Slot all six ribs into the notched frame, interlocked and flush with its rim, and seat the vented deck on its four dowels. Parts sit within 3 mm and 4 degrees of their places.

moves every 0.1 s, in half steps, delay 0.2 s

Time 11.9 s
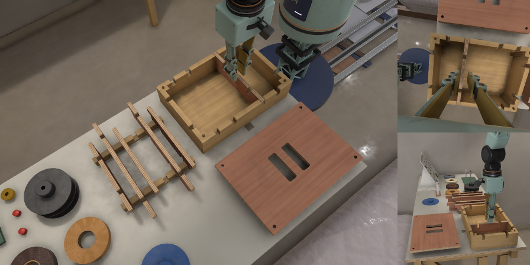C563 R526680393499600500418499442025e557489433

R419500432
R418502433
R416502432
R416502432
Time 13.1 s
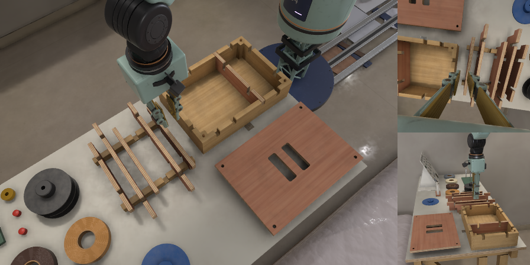C563 R474675351502600502418502442025e534513418

R416504432
R416504432
R417504430
R419506432
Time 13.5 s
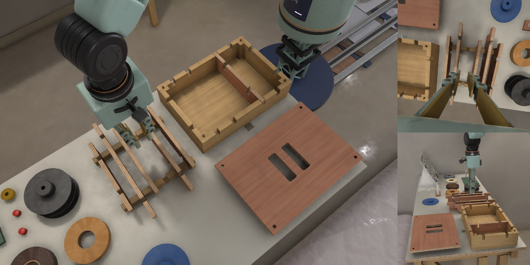C563 R456675336502600502418502442025e525528410

R426512439
R435520447
R453528462
R474534479
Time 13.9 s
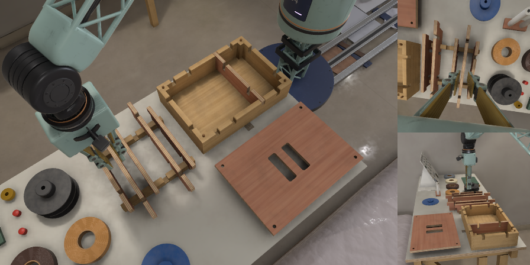C563 R440676322502600502418502442025e515549403

R489528491
R495518496
R498508499
hold
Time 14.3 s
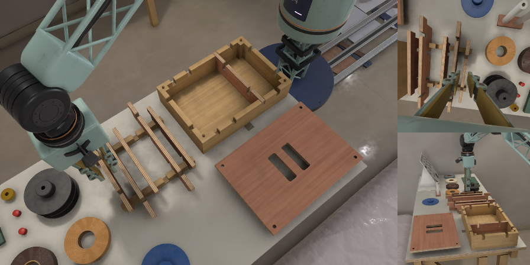C563 R435682318501600501418501442025e511562399

hold
R500512500
R500526500
R500538500
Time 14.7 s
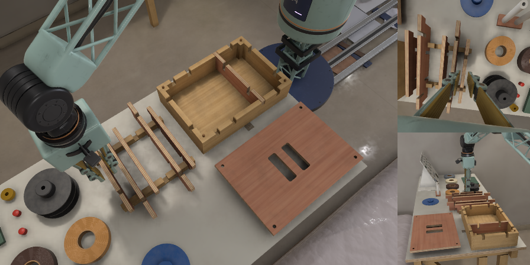C563 R435683318500600500418500442025e512561399

R500536500
R500528500
R500518500
R500508500
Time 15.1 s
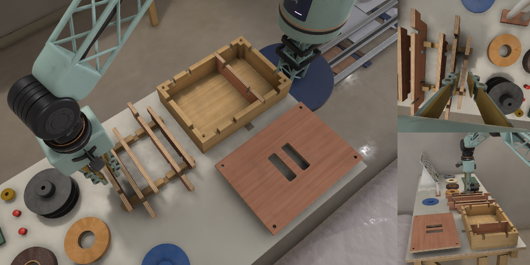C563 R435690318500600500418500442025e511564398

hold
hold
R500500500500500500475
R500500500
hold
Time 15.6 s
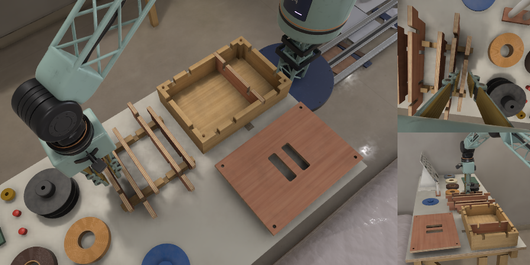C563 R435692318500600500418500442025e510565398

hold
hold
hold
hold
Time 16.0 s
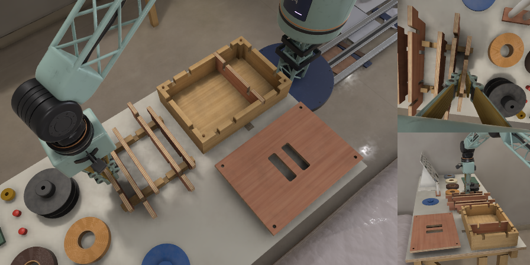C563 R435692318500600500418500442011e510565398

hold
R500484500
R500464500
R500438500
R502424501
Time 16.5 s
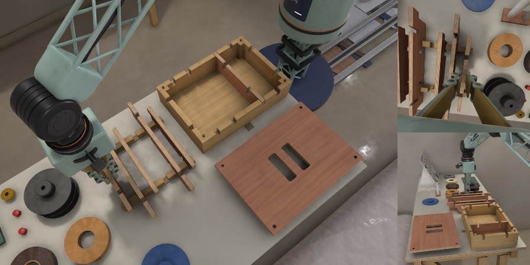C563 R435690318500600500418500442011e511564398

R511410509
R523410519
R545436539
R565464556
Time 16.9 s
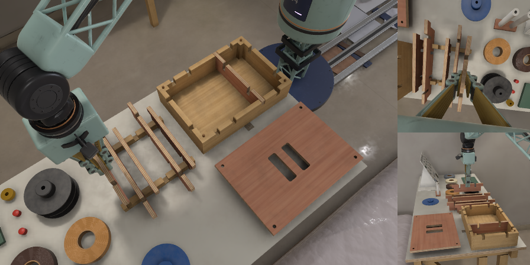C563 R436672319499600499418499442011e513555401

R576484565
R581492568
R583498570
R583498570
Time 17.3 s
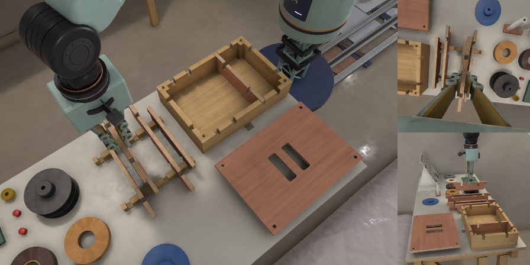C563 R451666332498600498418497443011e523531409

R581498568
R581498568
R581498568
R580498570
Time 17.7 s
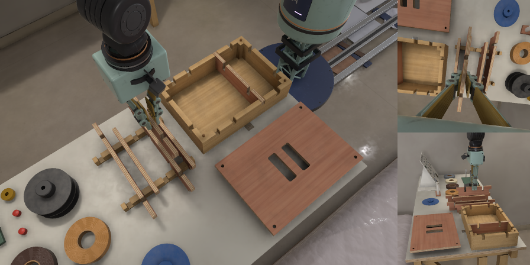C563 R469666347498600498418497443011e533513418

R580500570
R581500568
R579500567
R576504565
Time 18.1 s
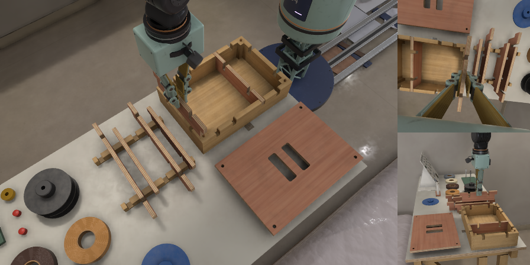C563 R487665363498600498418497443011e543500427

R565512556
R550520543
R530524527
R514526511
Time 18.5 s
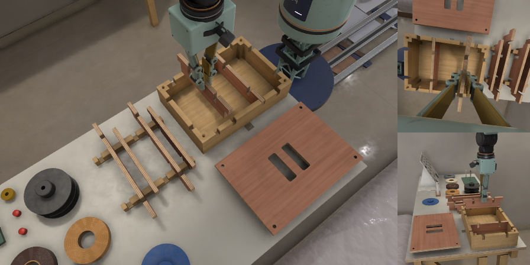C563 R502667376498600499418498442011e551491434

R502522501
R498514499
hold
R500500500
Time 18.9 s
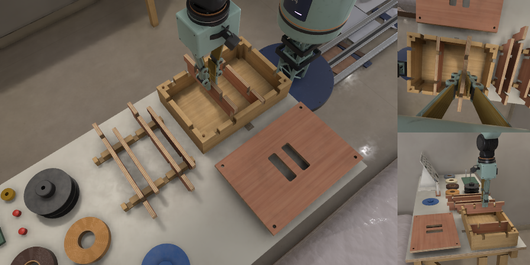C563 R505672379500600501418500442011e551493432

hold
hold
R500500500
R500504500
R500510500
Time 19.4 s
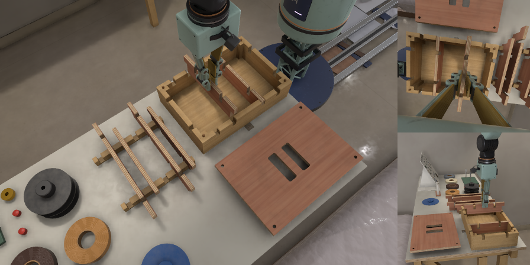C563 R505673379500600500418500442011e550493432

R500512500
R500510500
R500510500
R500510500
